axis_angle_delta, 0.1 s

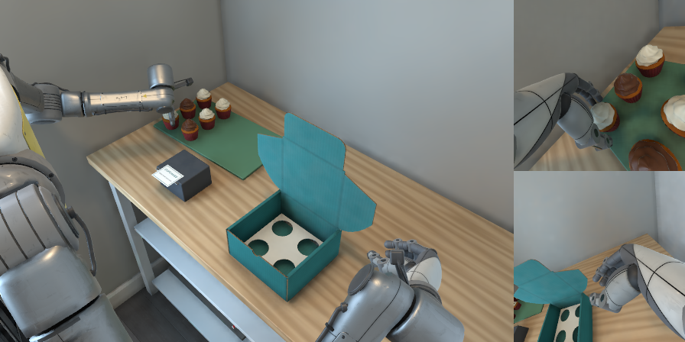R 574 -387 312, 4 85 -53, 98 -13 -14, 22, tips 15 32 134, 25 69 135, 6 70 135, -11 70 131. L 555 572 58, 4 -4 -100, -11 -99 4, 69, tips 12 -9 134, 26 -94 135, 7 -94 135, -11 -43 72. Base. Camera 137 -692 966, 38 63 -67, 84 -54 -3

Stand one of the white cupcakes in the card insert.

right position: 0.0 0.0 0.0; gripper: 2.2; thumb: 0.0 0.0 0.0; index: 0.0 -0.1 0.0; middle: 0.0 0.0 0.0; ring: 0.0 0.0 0.0
left position: 0.0 0.0 -0.6; rotation: 0.67 -0.74 0.02 0.1; gripper: 6.9; thumb: 0.0 0.0 0.0; index: 0.0 0.0 0.0; middle: 0.0 0.0 0.0; ring: 0.0 0.0 0.0
base: 0.0 0.0 0.0
